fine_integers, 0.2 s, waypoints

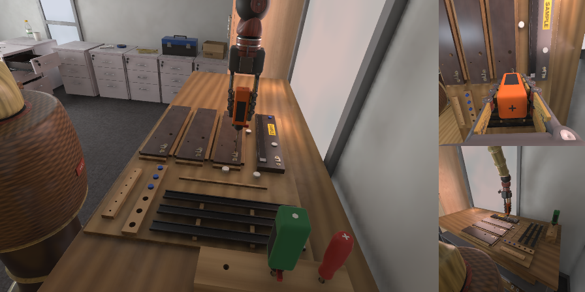R 686 6 188, 0 -1 -100, 96 -28 1, 41. Base. Camera 494 -615 487, 18 81 -55, 98 -17 6
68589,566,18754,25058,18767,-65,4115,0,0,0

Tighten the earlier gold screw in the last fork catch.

68483,550,18304,25128,18748,-42,2040,-1,3,-1
